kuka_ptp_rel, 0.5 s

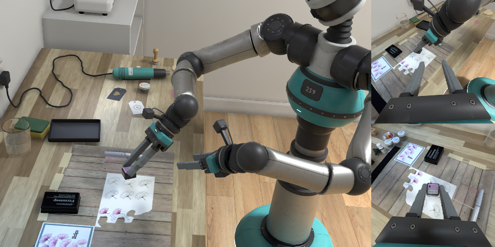R joints 48 45 -58 103 22 -76 -104, 550 -228 77, 69 -19 -70, -37 -92 -12, 32. L joints 57 21 -48 79 94 -71 130, 477 -77 158, -1 -82 -57, -100 1 0, 45. Torso joints 166. Camera 1252 624 983, -60 -57 -56, -72 69 8

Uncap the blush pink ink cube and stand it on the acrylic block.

R: PTP_REL {A1 -8.37, A2 14.85, A3 5.77, A4 11.17, A5 12.87, A6 21.43, A7 -0.97}
R: GRIP(0.4)
L: PTP_REL {A1 -0.56, A2 -2.53, A3 -1.16, A4 -1.74, A5 -1.64, A6 1.73, A7 -0.31}
